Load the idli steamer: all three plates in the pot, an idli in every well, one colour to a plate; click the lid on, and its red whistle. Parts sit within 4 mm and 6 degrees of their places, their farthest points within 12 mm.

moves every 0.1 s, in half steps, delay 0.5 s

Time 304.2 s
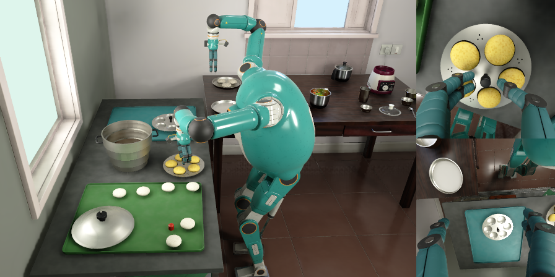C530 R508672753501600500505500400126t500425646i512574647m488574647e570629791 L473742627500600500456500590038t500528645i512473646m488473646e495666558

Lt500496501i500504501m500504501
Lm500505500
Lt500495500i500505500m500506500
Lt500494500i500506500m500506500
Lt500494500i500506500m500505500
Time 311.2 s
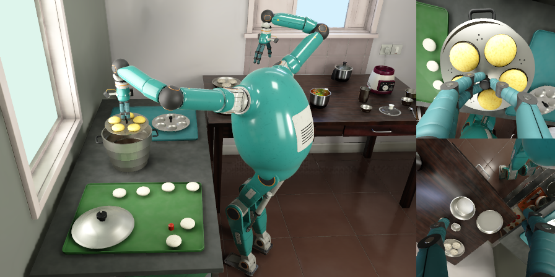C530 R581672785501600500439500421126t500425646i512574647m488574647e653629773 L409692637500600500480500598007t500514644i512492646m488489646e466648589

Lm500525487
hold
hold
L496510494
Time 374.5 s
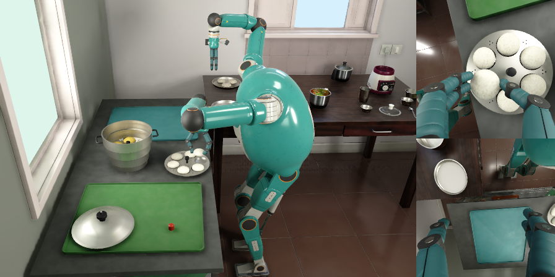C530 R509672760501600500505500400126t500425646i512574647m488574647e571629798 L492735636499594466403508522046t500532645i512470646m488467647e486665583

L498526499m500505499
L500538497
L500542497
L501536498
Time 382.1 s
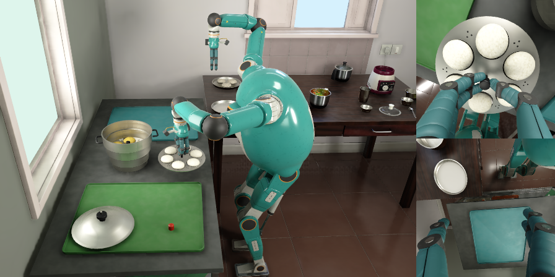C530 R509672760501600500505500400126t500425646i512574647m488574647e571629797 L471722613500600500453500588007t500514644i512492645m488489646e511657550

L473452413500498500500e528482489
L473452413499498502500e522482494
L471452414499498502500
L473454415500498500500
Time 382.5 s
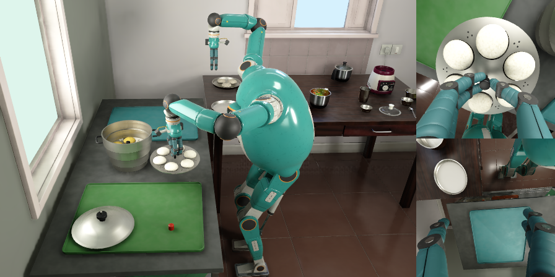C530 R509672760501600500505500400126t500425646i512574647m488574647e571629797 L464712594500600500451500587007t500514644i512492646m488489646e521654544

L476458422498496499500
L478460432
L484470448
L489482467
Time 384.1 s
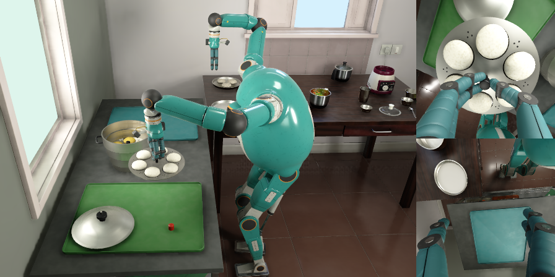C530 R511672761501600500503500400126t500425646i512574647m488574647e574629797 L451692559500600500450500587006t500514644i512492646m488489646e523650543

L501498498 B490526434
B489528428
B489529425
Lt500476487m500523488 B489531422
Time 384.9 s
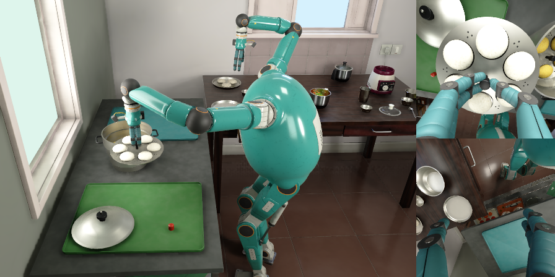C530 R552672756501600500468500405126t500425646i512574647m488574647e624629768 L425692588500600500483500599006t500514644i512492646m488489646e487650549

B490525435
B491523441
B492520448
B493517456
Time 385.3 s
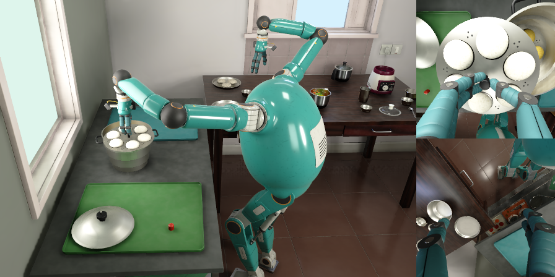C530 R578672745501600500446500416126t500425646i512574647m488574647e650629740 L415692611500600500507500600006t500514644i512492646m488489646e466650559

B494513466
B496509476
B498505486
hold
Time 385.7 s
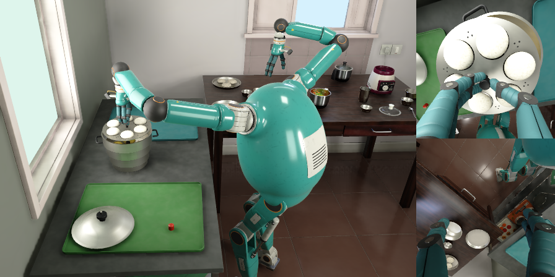C530 R595672733501600500432500427126t500425646i512574647m488574647e666629714 L410692632500600500526500597006t500514644i512492646m488489646e451650571

hold
hold
hold
hold
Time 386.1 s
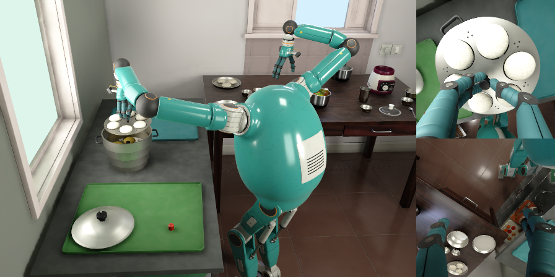C530 R602671726501600500426500433126t500425646i512574647m488574647e671629702 L410692640500600500533500594006t500514644i512492646m488489646e445650576

L506508500
L511516501
L508520500
L504518499
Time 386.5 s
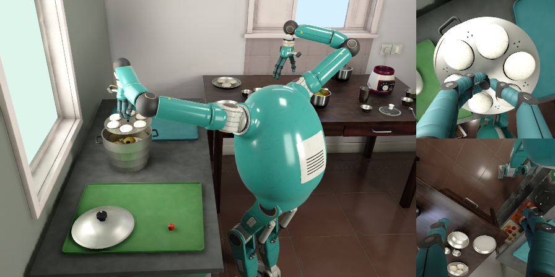C530 R602672727501600499426500433126t500425646i512574647m488574647e671629703 L410692641500600500533500594006t500514644i512492646m488489646e445650576

L502510500
hold
hold
L495504489502500500500
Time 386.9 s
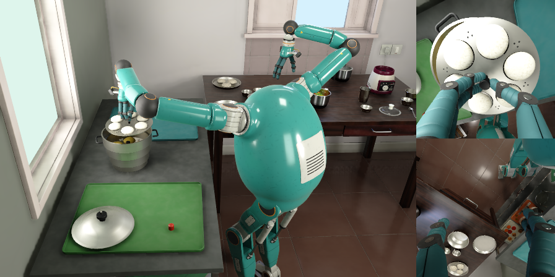C530 R602672727501600499426500433126t500425646i512574647m488574647e671629702 L411695641500600500533500594006t500514644i512492646m488489646e445650575

L490510476
L487516472
L490518478
L492518485t500476488i500518491m500524487
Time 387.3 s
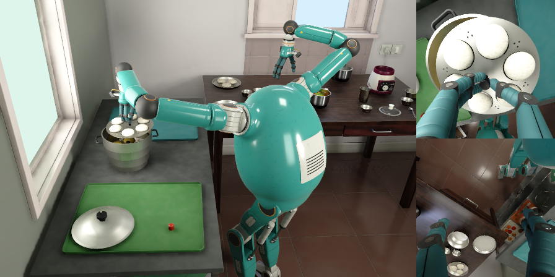C530 R602672727501600499426500433126t500425646i512574647m488574647e671629702 L411697641500600500533500594006t500514644i512492646m488489646e445651575

L496514491
L499516494
L500516498
L500510500
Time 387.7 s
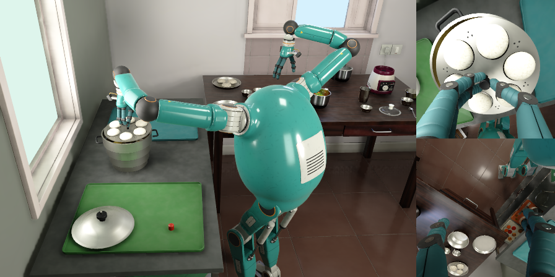C530 R602672727501600499426500433126t500425646i512574647m488574647e671629702 L409701636500600501533499594006t500514644i512492646m488489646e446652571

hold
hold
hold
L502508501
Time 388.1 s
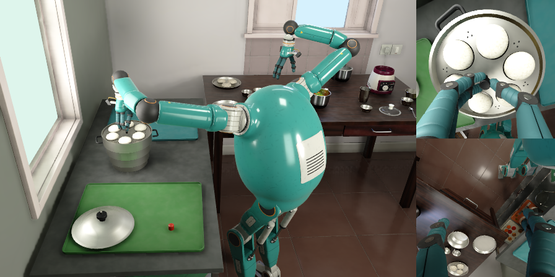C530 R602672727501600499426500433126t500425646i512574647m488574647e671629702 L408705634500600501533499594007t500514644i512492646m488489646e446653570

L502518501496500501500
L501524504495500503500
L501524506495500503500
L503522503494500501500
L502518501496500501500
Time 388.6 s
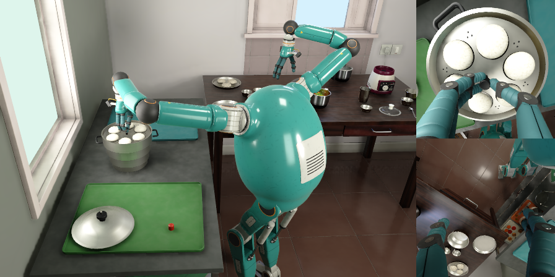C530 R602672727501600499426500433126t500425646i512574647m488574647e671629702 L408706634500600501533499594007t500514644i512492646m488489646e446653569

hold
hold
hold
L500504500t500487495i500509496m500513495
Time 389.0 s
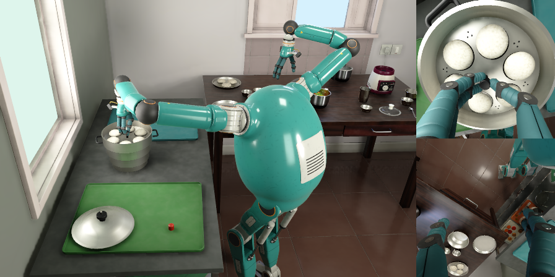C530 R602672727501600499426500433126t500425646i512574647m488574647e671629702 L409711635499600497533504594007t500514644i512492646m488489646e445655571

Lt500501500i500501500m500501500
Lt500502500i500499500m500499500
Lt500503500i500497500m500497500
Lt500503500i500496500m500496500
L502504500t500508500i500487500m500490500
Lt500517501i500477500m500480500
Lt500516501i500475500
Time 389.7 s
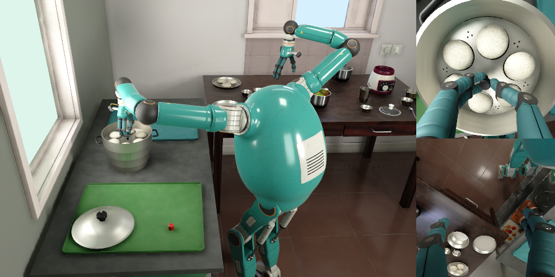C530 R602672727501600499426500433126t500425646i512574647m488574647e671629702 L409713635498600496533505594009t500516644i512491646m488488646e445655572

Li500485500
Lt500504500i500494500
Lt500501500
hold
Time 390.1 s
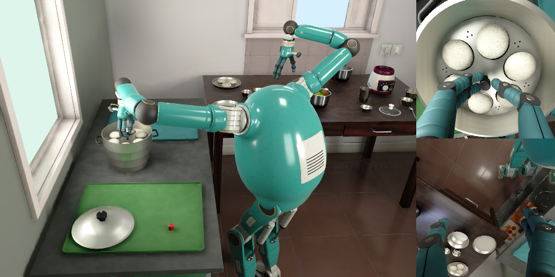C530 R602672727501600499426500433126t500425646i512574647m488574647e671629702 L409714635498600495533505594021t500521645i512484646m488482646e445655571

L500490500
L500474500
L499452496
L498432490
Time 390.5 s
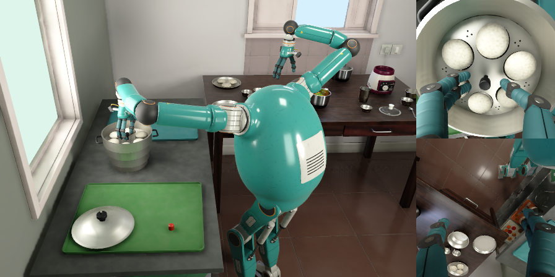C530 R602672727501600499426500433126t500425646i512574647m488574647e671629702 L409713635498600496533505594052t500535645i512466646m488466646e445655571

L498430467
L498448435
L496470410
L495492396
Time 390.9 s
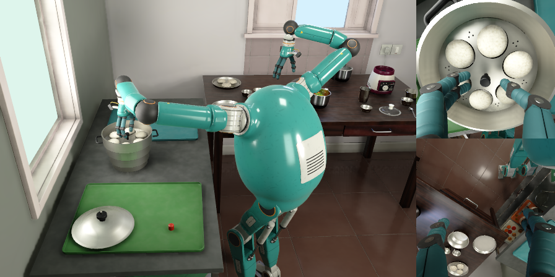C530 R602672727501600499426500433126t500425646i512574647m488574647e671629702 L409708635498600496533505594052t500535645i512466646m488466646e445654571

L494506394502500500500
L495516396
L494520394
L494522394501500498500
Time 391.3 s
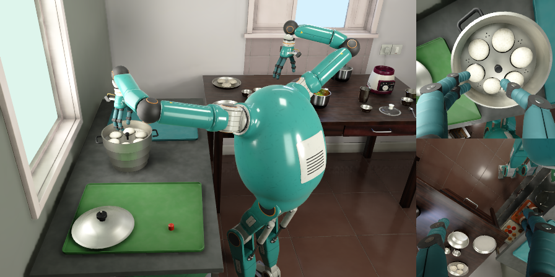C530 R602672727501600499426500433126t500425646i512574647m488574647e671629702 L408696622498600496533505594052t500535645i512466646m488466646e450650562

L495522396
L494522394e545492456
L494520394e542496461
L495520396502500500500
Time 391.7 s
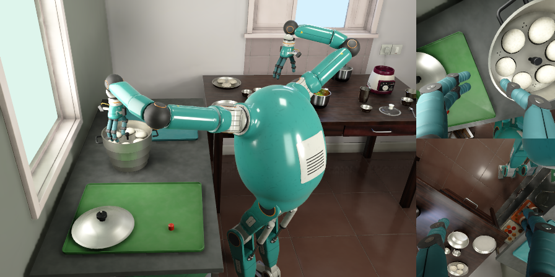C530 R602672727501600499426500433126t500425646i512574647m488574647e671629702 L407699598498600497533504594052t500535645i512466646m488466646e460646546

L494522394
L494522394
L495522396500500500500
L495524396
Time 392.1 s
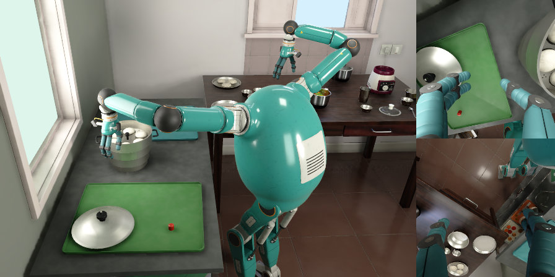C530 R602672727501600499426500433126t500425646i512574647m488574647e671629702 L405704575499600498533502594052t500535645i512466646m488466646e469644537

L494528402502500500500
L496530408e502512491
L496536417
L495544431
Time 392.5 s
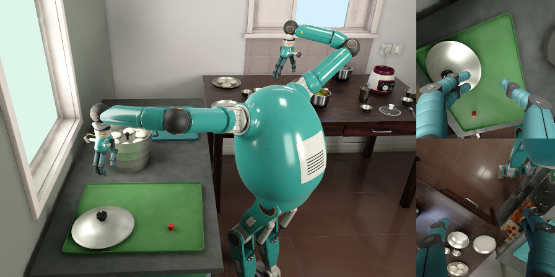C530 R602672727501600499426500433126t500425646i512574647m488574647e671629702 L404709552500600499533501594052t500535645i512466646m488466646e476642532

L498546449
L497540472
L500526490
L500512498500500500500
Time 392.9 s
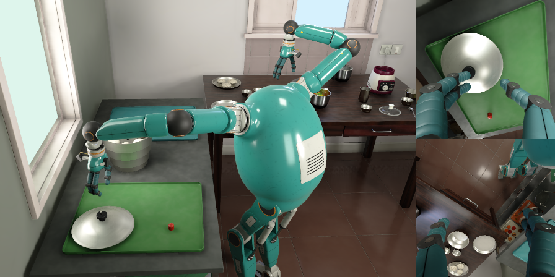C530 R602671727501600500426500433126t500425646i512574647m488574647e671629702 L403716531500600500533500594052t500535645i512466646m488466646e477644530

hold
hold
hold
L503514495
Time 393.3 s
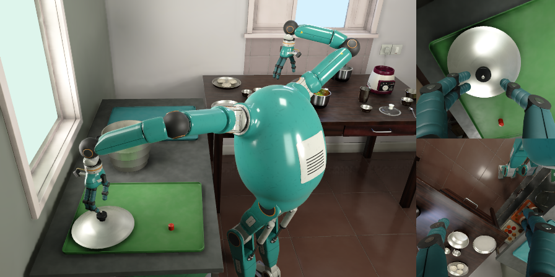C530 R602672727501600499426500433126t500425646i512574647m488574647e671629702 L402725524500600500533500594052t500535645i512466646m488466646e474646531

L504532491
L502546493
L501550496
L500544498
L500534498
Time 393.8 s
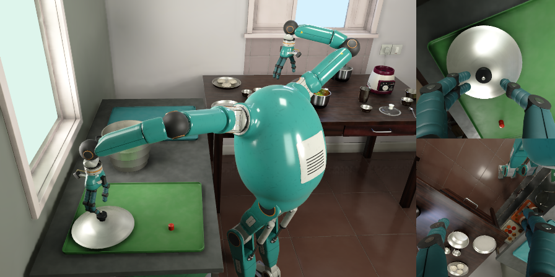C530 R602672727501600499426500433126t500425646i512574647m488574647e671629702 L402726524500600500533500594052t500535645i512466646m488466646e474646532

L500518498
L500506500
hold
Lt500501500
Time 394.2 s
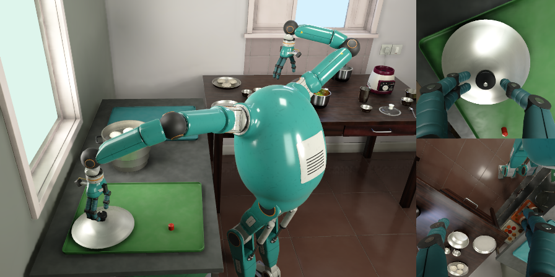C530 R602672727501600499426500433126t500425646i512574647m488574647e671629702 L403736522500600500533500594052t500535645i512466646m488466646e471648534

Lt500496500i500504500m500504500
hold
Lm500505500
Lt500495500i500504500m500504500
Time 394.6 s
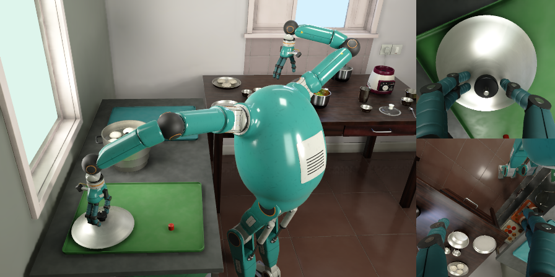C530 R602672727501600499426500433126t500425646i512574647m488574647e671629702 L403739522500600500533500594052t500535645i512466646m488466646e470649534

Lt500495500i500504500m500505500
hold
Lt500495500i500504500m500504500
Lt500495500i500504500m500504500
Lt500495500i500504501m500504501
Lt500495500i500504501m500504501
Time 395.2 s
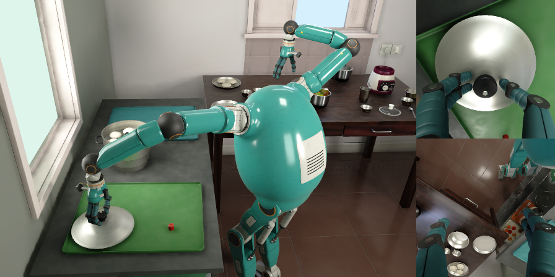C530 R602672727501600499426500433126t500425646i512574647m488574647e671629702 L403739522500600500533500594045t500532645i512470646m488470646e470649534

Lt500494500i500504500m500499500
Lt500494500i500505500
Lt500494500i500505500
Lt500494500i500501500
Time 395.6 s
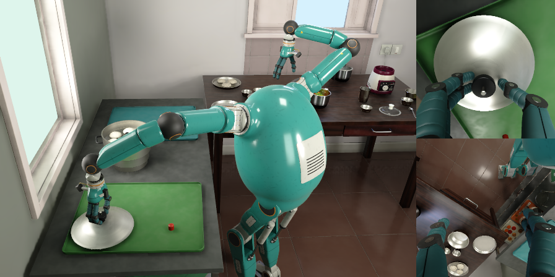C530 R602672727501600499426500433126t500425646i512574647m488574647e671629702 L403739522500600501533499594038t500530646i512474646m488474646e470649534

Lt500494500
Lt500493499
Lt500493499
Lt500493499
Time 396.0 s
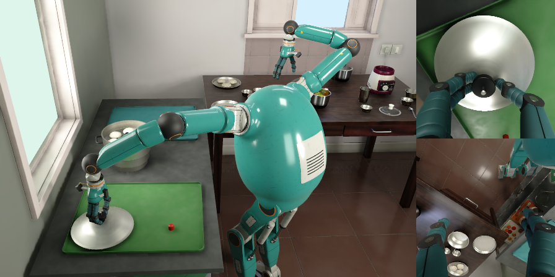C530 R602672727501600499426500433126t500425646i512574647m488574647e671629702 L403738522500600500533500594032t500525646i512477647m488473647e470648534

Lt500493498i500506498m500505499
Lt500483493i500516495m500514496
Lt500474487i500524491m500523493
Lt500472485i500526490m500524492
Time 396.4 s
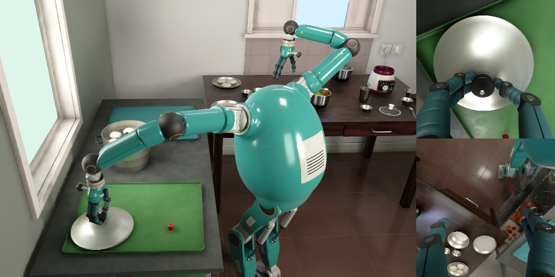C530 R602672727501600499426500433126t500425646i512574647m488574647e671629702 L403738522500600500533500594030t500521646i512475647m488472647e470648534

L500500500i500525491
L500486500
L500466500
L500438500
L502414501e526490481
L500400502
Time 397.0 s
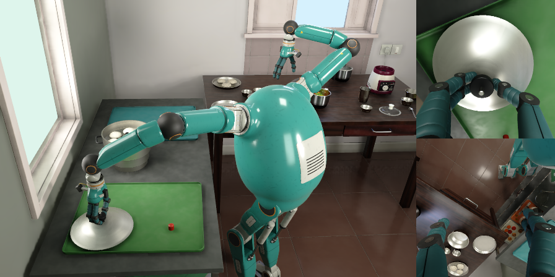C530 R602672727501600499426500433126t500425646i512574647m488574647e671629702 L403739522500600500533500594024t500518645i512477646m488475646e470649534

L500398506
L500398516
L501404531
L502412551
